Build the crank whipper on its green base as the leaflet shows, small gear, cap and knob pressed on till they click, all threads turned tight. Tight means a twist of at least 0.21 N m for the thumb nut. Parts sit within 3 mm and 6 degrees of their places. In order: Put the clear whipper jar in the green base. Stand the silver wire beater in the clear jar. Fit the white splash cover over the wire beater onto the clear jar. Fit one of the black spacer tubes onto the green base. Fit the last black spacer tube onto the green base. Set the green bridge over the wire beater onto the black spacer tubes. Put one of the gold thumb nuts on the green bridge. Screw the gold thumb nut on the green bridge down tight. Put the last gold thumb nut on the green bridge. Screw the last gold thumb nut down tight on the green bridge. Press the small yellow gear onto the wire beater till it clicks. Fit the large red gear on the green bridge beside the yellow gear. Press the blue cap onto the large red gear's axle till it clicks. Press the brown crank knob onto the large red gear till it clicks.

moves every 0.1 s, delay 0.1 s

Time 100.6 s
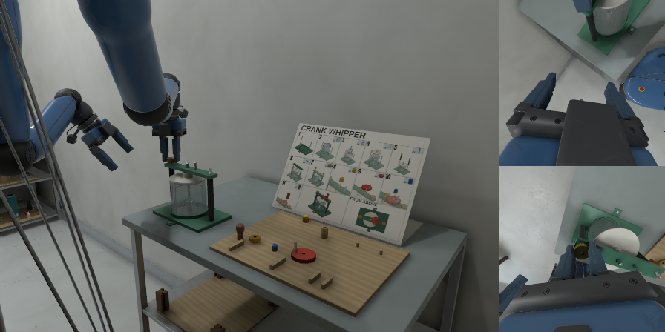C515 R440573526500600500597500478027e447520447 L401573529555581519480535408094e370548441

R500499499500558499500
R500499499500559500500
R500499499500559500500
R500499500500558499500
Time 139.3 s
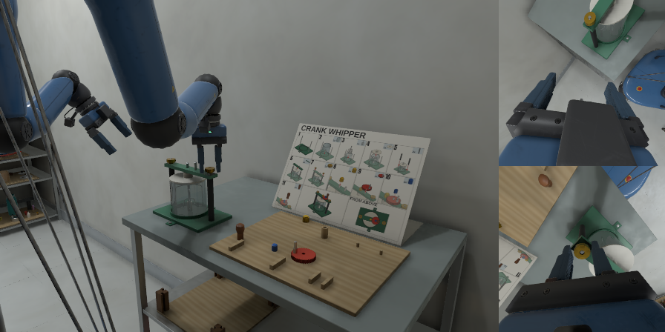C515 R474573497500600500404500471036e460527419 L401560529555581519480535408094e370534441

R500500499500441500500
R500500500500441500500
R500500500500442500500
R500499500500442500500
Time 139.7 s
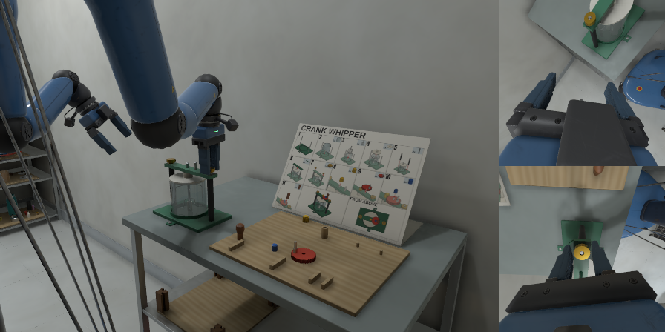C515 R474574496500600500463500407036e459527419 L401560529555581519480535408094e370534441

R500499500500441500500
R500500500500441500500
R500500500500441500500
R500500500500442500500
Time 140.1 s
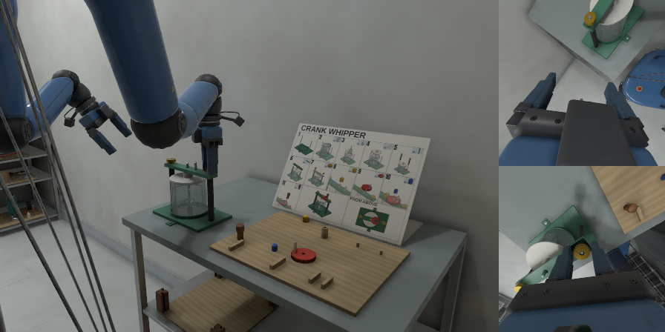C515 R474574496500600500550500413036e460527419 L401560529555581519480535408094e370534441

R500500500500446500500
R500499500500466500500
R499499500500488500500
hold
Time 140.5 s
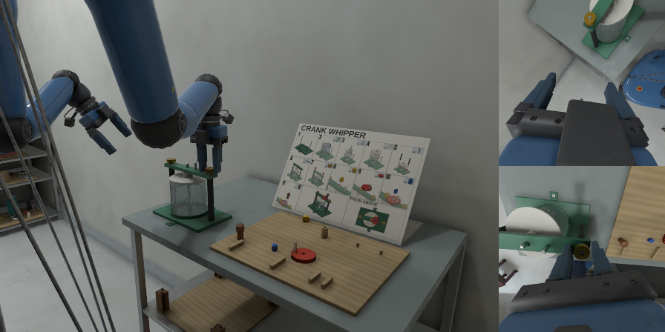C515 R474573496500600500591500460036e460527419 L401560529555581519480535408094e370534441

hold
R500500499500500500464
hold
hold
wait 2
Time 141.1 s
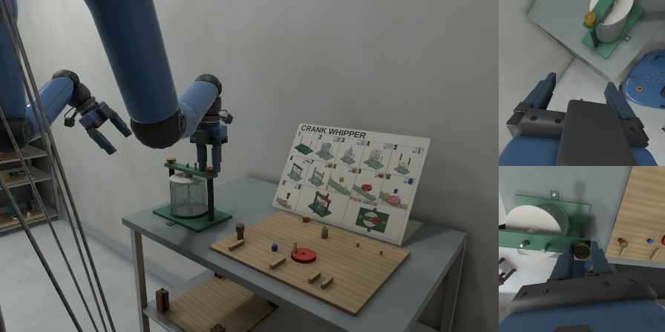C515 R474573496500600500592500460027e459527419 L401560529555581519480535408094e370534441

hold
R500500500500504500500
R500500500500525500500
R500500500500547500500
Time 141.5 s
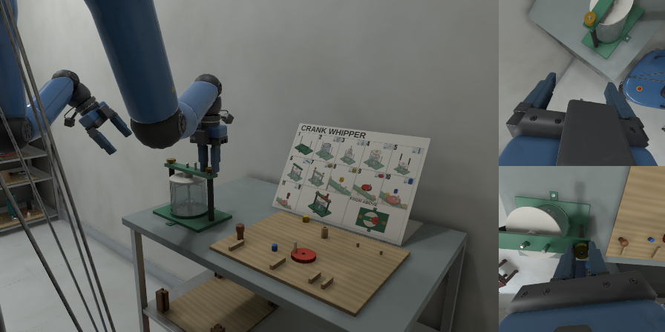C515 R474573496500600500588500453026e459527419 L401560529555581519480535408094e370534441

R500500500500557500500
R500500500500559500500
R500500500500559500500
R501500500500559500500
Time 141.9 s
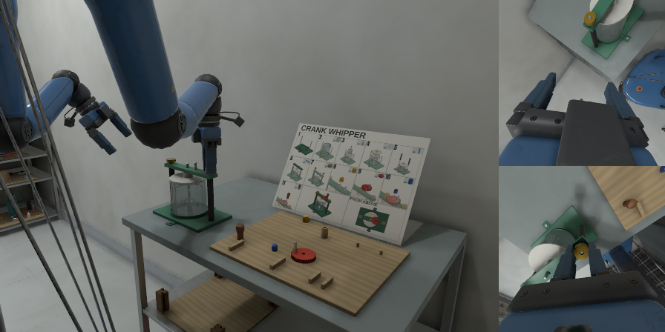C515 R474574496500600500522500402026e459527419 L401560529555581519480535408094e370534441

R501500500500558500500
R501500500500558500500
R500500500500559500500
R500500500500559500500
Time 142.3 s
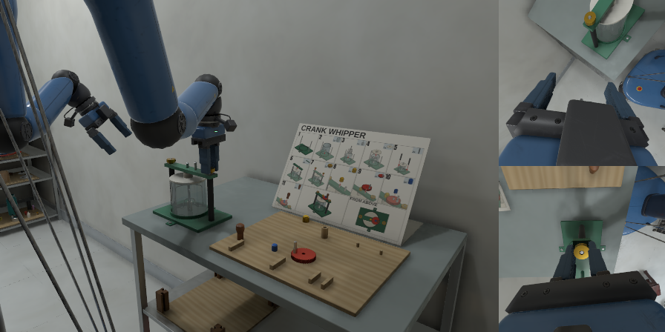C515 R474574496500600500438500421026e460527419 L401560529555581519480535408094e370534441

R500500500500559500500
R500500499500559500500
R500500499500559500500
R500500499500559500500
